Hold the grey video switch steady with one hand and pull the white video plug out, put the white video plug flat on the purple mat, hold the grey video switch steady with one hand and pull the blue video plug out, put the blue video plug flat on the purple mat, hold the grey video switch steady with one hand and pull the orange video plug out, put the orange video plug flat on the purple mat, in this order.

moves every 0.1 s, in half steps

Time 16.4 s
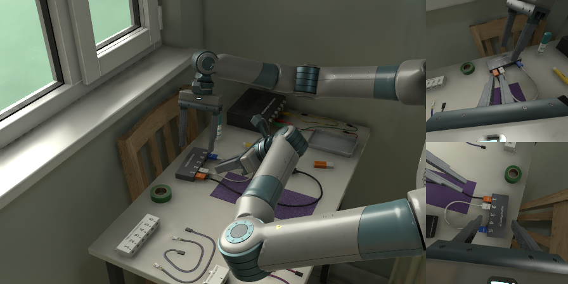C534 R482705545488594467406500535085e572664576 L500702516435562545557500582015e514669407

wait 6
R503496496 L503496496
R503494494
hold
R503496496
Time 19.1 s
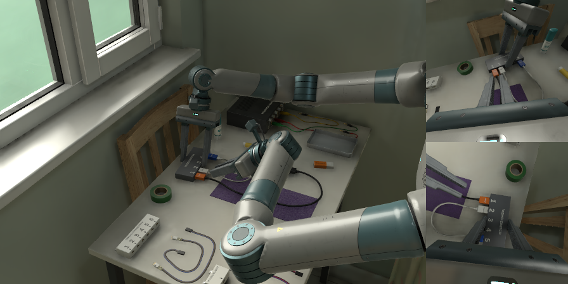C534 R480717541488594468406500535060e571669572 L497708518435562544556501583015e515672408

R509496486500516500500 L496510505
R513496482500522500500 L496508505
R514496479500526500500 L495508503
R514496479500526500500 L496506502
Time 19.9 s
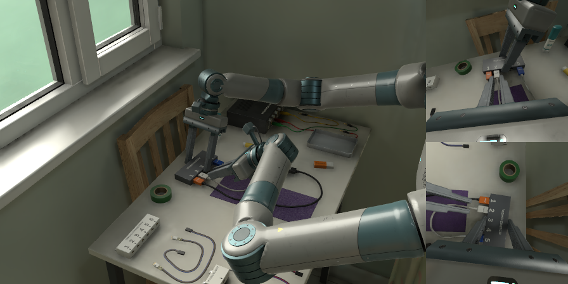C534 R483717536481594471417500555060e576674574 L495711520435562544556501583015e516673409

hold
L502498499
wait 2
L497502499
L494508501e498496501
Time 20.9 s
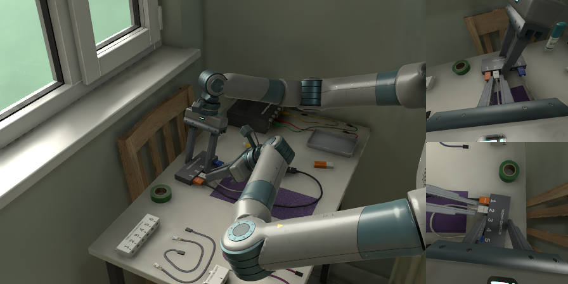C534 R483717536481594472417500556060e576674574 L493714521435562544556501583015e515671410

L496508500e499498503
Re498494501 Le501498502
hold
hold
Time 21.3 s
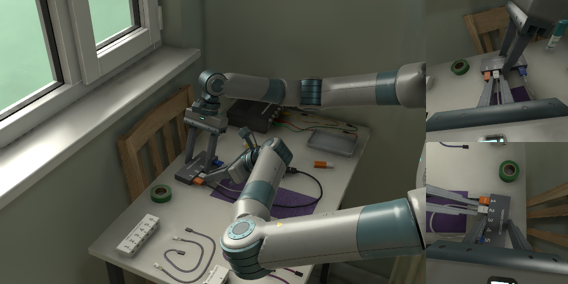C534 R483717536481594472417500556060e576674575 L492715521435562544556501583015e515671410

L501498497502500499485
hold
L502498499
hold
hold
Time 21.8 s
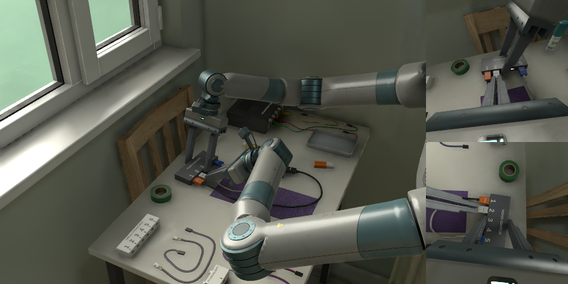C534 R483717536481594472417500556060e576674575 L492715521435562544556500583005e515671409

hold
L507498496500498500500
L512498494
L520498487499498498500
L526496484498498496500
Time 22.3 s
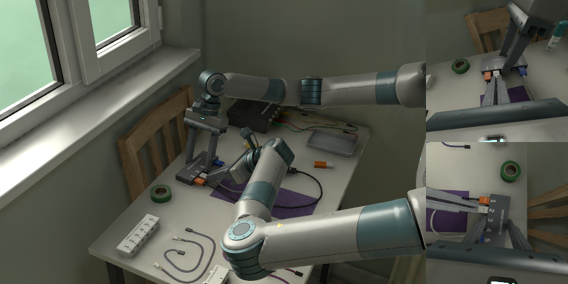C534 R484717535482594471416501555060e576674575 L493715521434561543555500584005e516672410

R498498501 L529498482497496495500
L527498483
L519498488496498497500
hold
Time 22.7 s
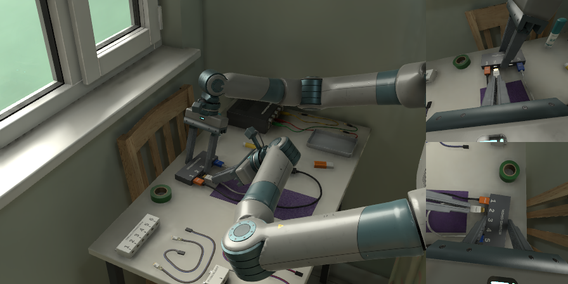C534 R483717536481594471417500556060e576674575 L497715519435564541554500584005e516672410

hold
hold
hold
L508498498502500504500e495488503
L516500501505502504500e491478505
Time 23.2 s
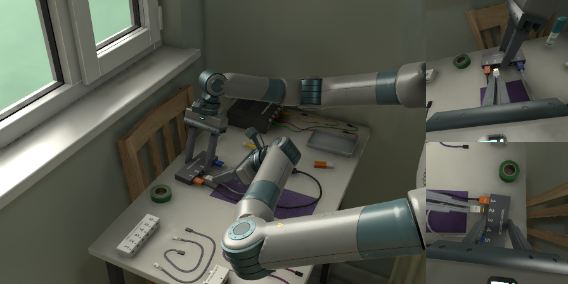C534 R483717536481594472417500556060e576674575 L498715519434563541554501584005e516672410

L535502502e490472512
L553504502501504502500e492472520
L572502500501504502500e497474529
L583502499500506500500e500478534
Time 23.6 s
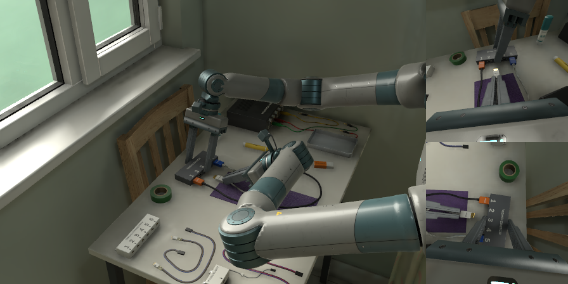C534 R483717536481594472417500556060e576674575 L507716519434561544556500583005e514667413

L590498496500506500500e502482535
L590500491e502484535
L590498482500504500500e503484532
L582498471500504500500e501482524
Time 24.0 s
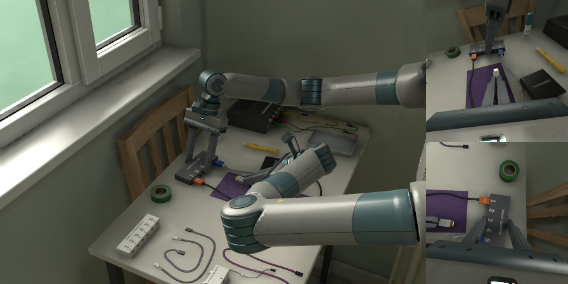C534 R483717536481594472417500556060e576674575 L522716517436561546558500581005e515664419

L562498450e493474504
L537498433499500498500e487472484
L509498432e482468469
L494500440499496498500e482470466
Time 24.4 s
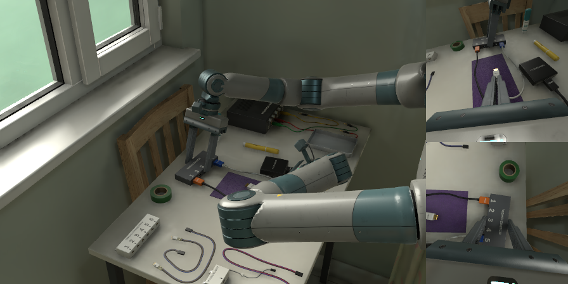C534 R483717536481594472417500556060e576674575 L528716507436561546559500581005e513660418

L487500457e486474473
L488500472e490480481
L495500487
L499500494500500500511
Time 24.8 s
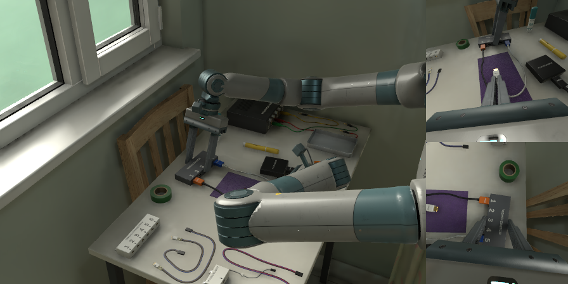C534 R483717536481594472417500556060e576674575 L526716503436562545558500582005e511656415

hold
hold
hold
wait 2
L501486497
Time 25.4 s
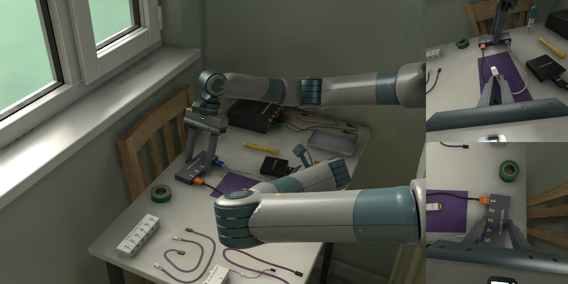C534 R483717536481594472417500556060e576674575 L526716503436562545558500582016e511656415

L498474501500500500503
L487464518
L474462541496500497504
L453472570495498496500e498458530
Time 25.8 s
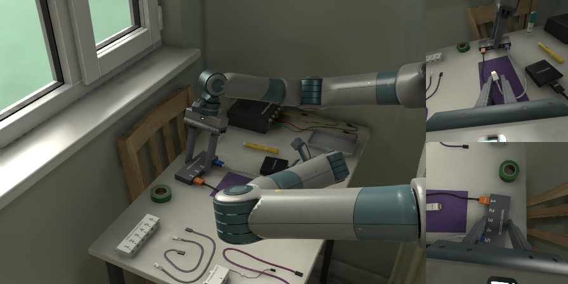C534 R483717536481594472417500556060e576674575 L524712506436562545558500582022e511653416

L440482592494498492504
L433494605495498491500
L430494609495500491504
L431496606495500491500e516486552
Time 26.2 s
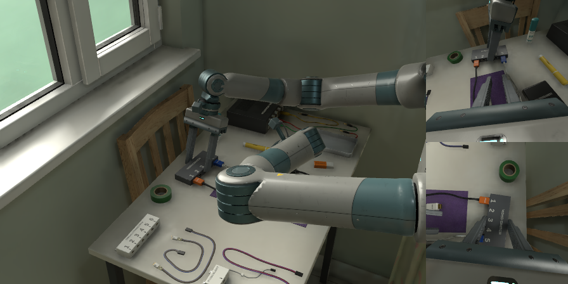C534 R483717536481594472417500556060e576674575 L513710523438567541556501583030e512647424

L435498600495500491500e520484560
L444510579
L459522555
L473528530
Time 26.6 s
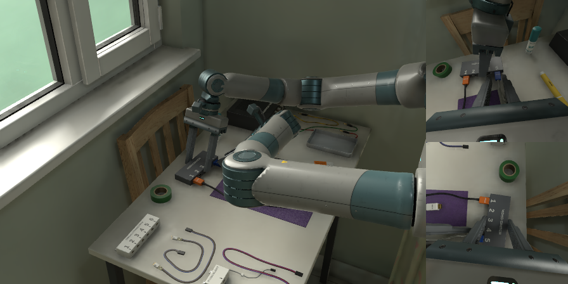C534 R483717536481594472417500556060e576674575 L503712538441571539556501583030e515646433

L485524515
L493516504500500500500
hold
hold
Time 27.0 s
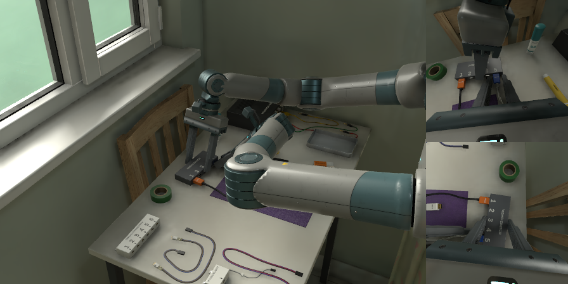C534 R483717536481594472417500556060e576674575 L501715540441571539556501583030e516648434

hold
L503498496500500500470
hold
hold
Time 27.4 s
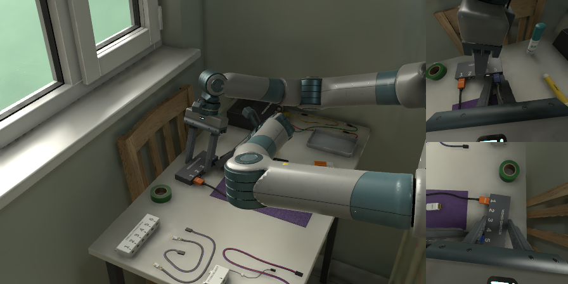C534 R483717536481594472417500556060e576674575 L501715540441571539556501583019e516648434

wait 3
L506498495502502499500
L511498490499504498500
L519498485498506496500
L526498480497506495500
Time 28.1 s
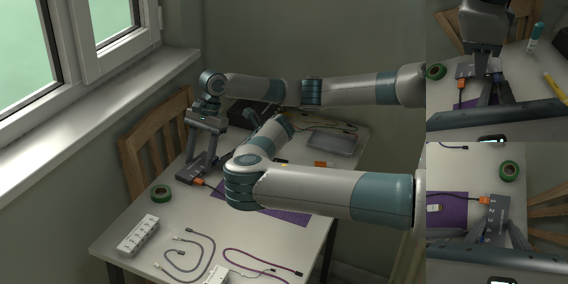C534 R484717535481594471418501557060e577674575 L502715539442571541558500582019e516648433

L530498480497506495500
L528498481497506495500
hold
hold
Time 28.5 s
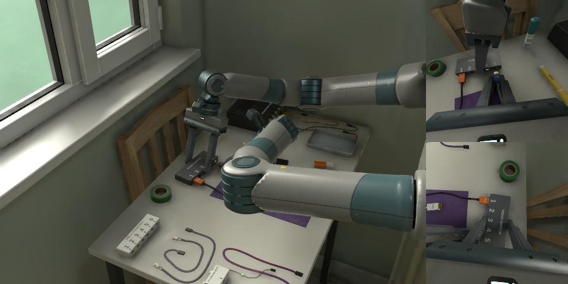C534 R483717536481594471417500556060e576674575 L505715537445573541560500580019e515648431

hold
L503498494502498504500
L509500486503494505500
L517502473503486505500
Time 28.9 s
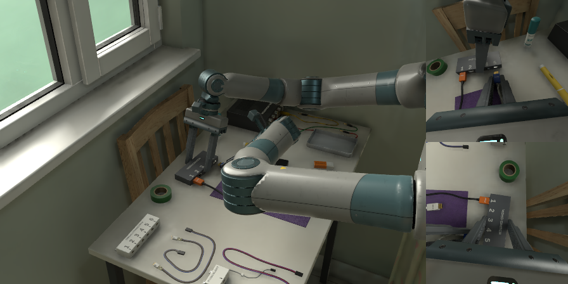C534 R483717536481594471417500556060e576674575 L506716535443572541559500581019e515648430

L524504460502476504500e507514510
L533502447501466502500e510516515
L537500438500460500500e513520520
L537498438500462500500e513520520
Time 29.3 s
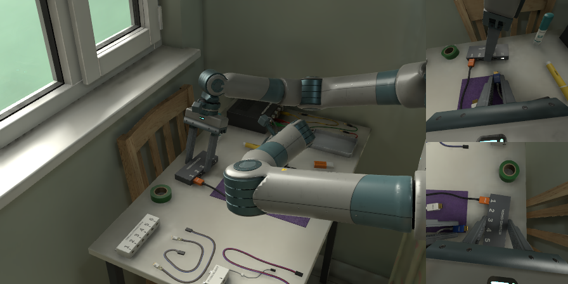C534 R483717536481594471417500556060e576674575 L511716527436571530542500591019e516651432

L532498445498466501500e512506523
L523500458498474501500e508488523
L517500473498482501500e506484520
L510500484e502486512
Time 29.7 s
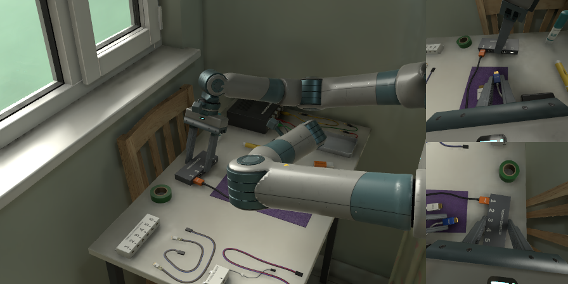C534 R483717536481594472417500556060e576674575 L515716520432571520529500596019e517651436

L505500493500496500512
hold
hold
hold
hold
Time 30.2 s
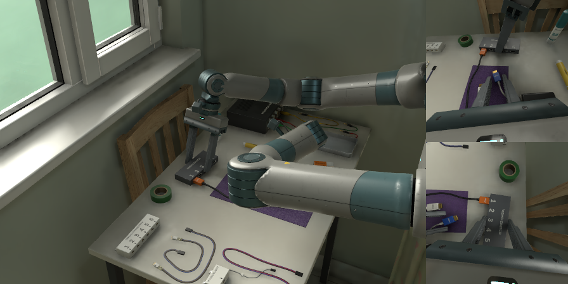C534 R483717536481594472417500556060e576674575 L515717520432571519528500596031e518650437

hold
L501488497e498486501
L498476496500502500500e494464501
L482464496499506498500e485440488
L460462492497514495500e474436464
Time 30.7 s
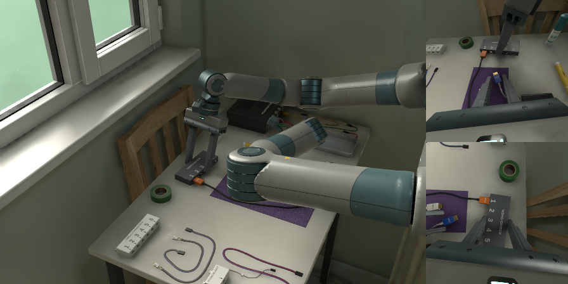C534 R483717536481594472417500556060e576674575 L515714520432571520529500596031e517645437

L426470489495524491500
L402484486495532487500
L388494484494536485500
L390498483495536487500
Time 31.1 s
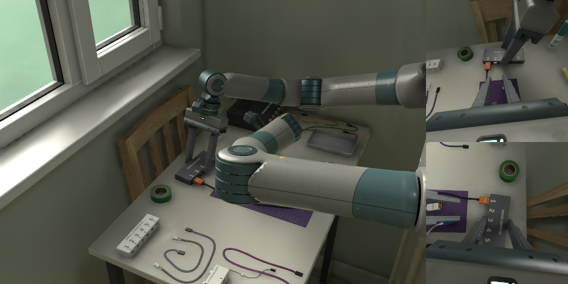C534 R483717536481594471417500556060e576674575 L500711518441576528544501590031e510637423

L413508489497528490500e482490435
L440520498499518494500e491504462
L468528503e498512488
L484526504
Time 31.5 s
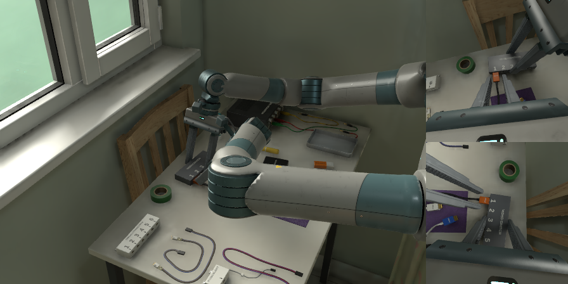C534 R483717536481594472417500556060e577674575 L487713517449579534555500583031e508636414

L494516501
hold
hold
hold
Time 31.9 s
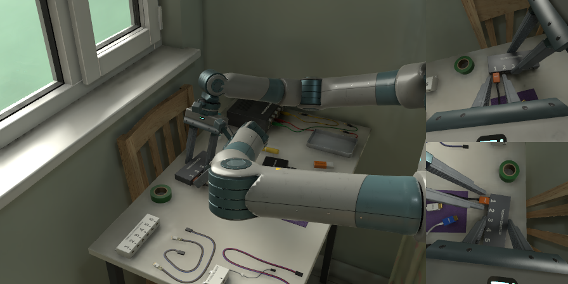C534 R483717536481594472417500556060e576674575 L486716518449579534555500583031e508637415

L502498499500500500469
hold
hold
L502498499
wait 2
L507498496
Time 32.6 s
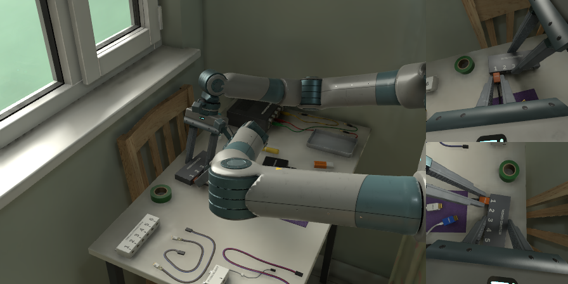C534 R483717536481594472417500556060e576674575 L486716518449579533555501583019e508637415

L512498494499498498500
L521496489499496498500
L527496483498494496500
L530496484498494496500
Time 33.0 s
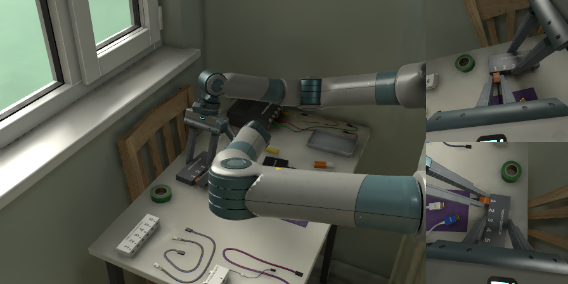C534 R484717535483594471416501554060e576674575 L487716517448579532553501585019e508637415

L528498485497494495500
L521498489
hold
hold
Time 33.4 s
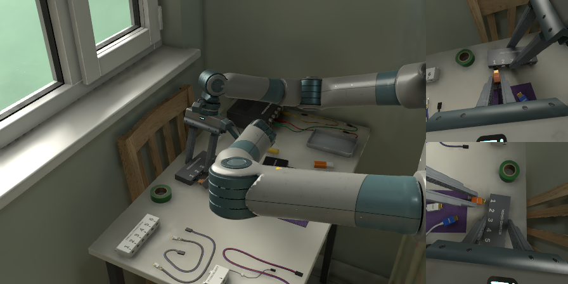C534 R483717536481594472417500556060e576674575 L491716515449581530551501586019e508637415

L501498497
hold
L503498496
L506498495504500503500
R502498499500500500520 L513500491505500504500
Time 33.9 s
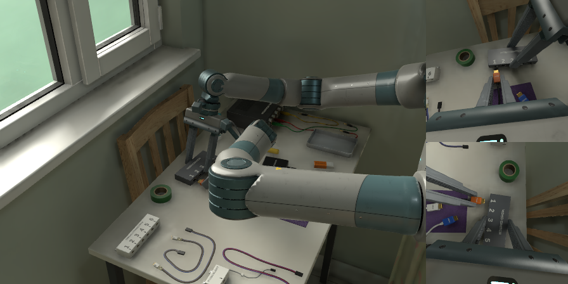C534 R483717536481594472417500556060e576674575 L491716515448580530551500586019e508637415

L528504485
L545504479
L559504471e500506496
R503494496 L566500467e499502494
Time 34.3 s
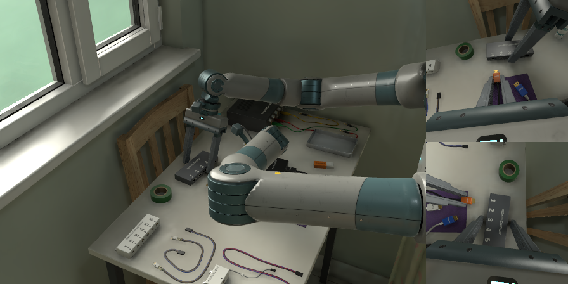C534 R483717536481594471417500556080e576674575 L499717511447579532551500586019e508639413

R504484500 L560500468e499504494
R507470505 L551500473500502500500e500506496
R512446514 L535500481
R515426519500500500508 L523498488
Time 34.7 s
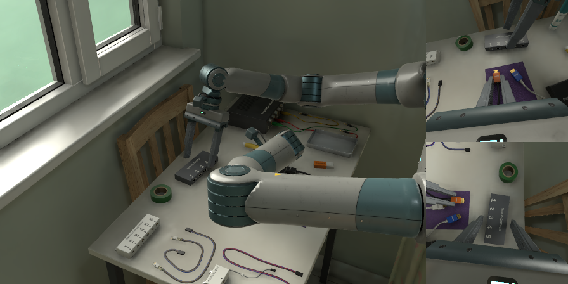C534 R484711538481594471417500556084e577672576 L507717507447579532552500585019e508639412

R519408524 L512500494
R521402527 L506500495500500500512
R519416524 L503500496
R513438516
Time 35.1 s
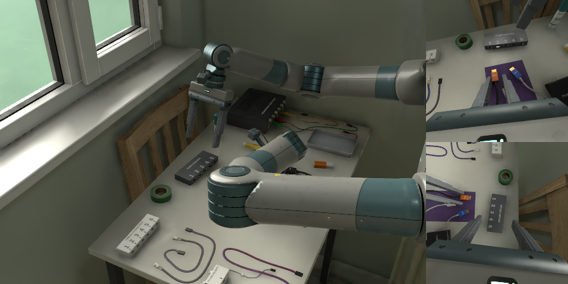C534 R488696542481594472418500557088e577665580 L508717507447579532552500585031e508639412

R508466507
R504484503500500500503 L501496497
R502494499 L501486497
L504470498500500500514
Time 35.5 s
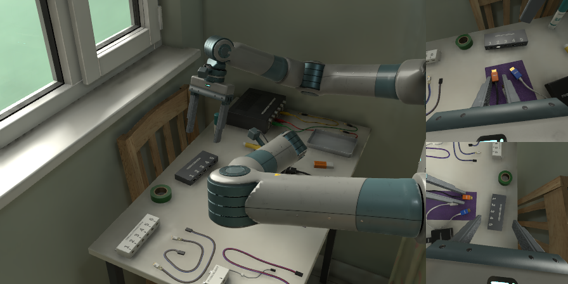C534 R488693543481594471417500556091e577663581 L508716507448579532552500585031e508639412

L512450496500504500500
L525434491499510498538e495454487
L545430483496520497500e493442479
L562432476496526497533e495444473
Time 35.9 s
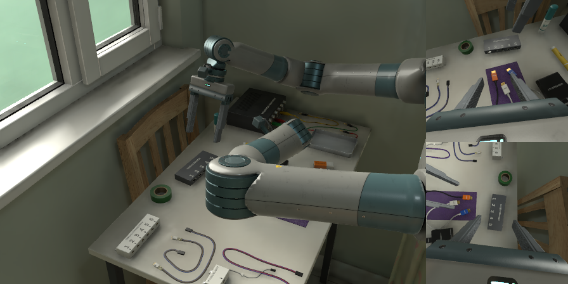C534 R488693543481594471417500556091e577663581 L513706505451580535558500581092e507632410

L575442474495530496500e494450471
L574446473497530495514e497454468
L560456477497526495500
L545470483498520496500
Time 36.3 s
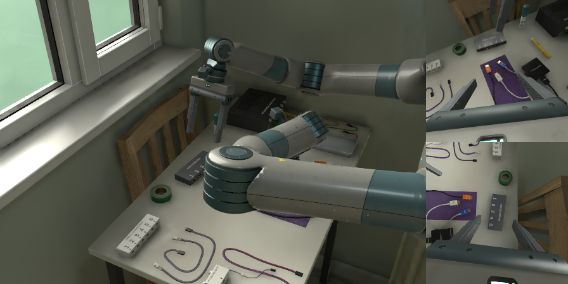C534 R488694543481594471417500556091e577663581 L524697501459581541571500570121e506624405

L525480491
hold
hold
hold
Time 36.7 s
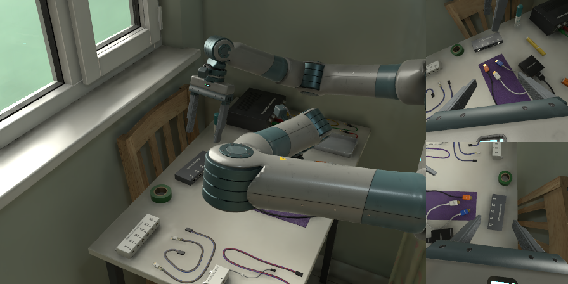C534 R488693543481594471417500556091e577663581 L526695501461582542573500568121e506622404

hold
hold
hold
hold
